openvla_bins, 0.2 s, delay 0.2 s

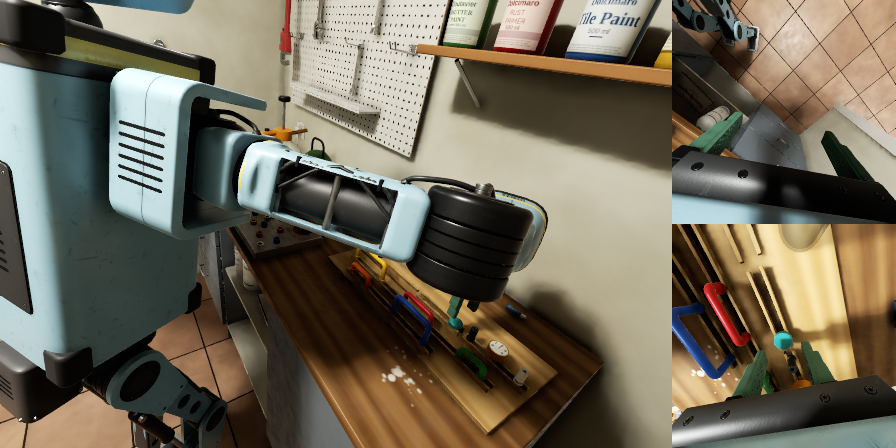R 275 181 671, -11 86 50, 91 -12 40, 48. L -723 -238 919, -11 86 50, -90 -29 31, 110. Base. Camera 538, 12 -86 -50

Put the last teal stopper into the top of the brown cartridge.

126 140 136 128 127 129 111 128 128 128 128 128 128 255 128 128 128
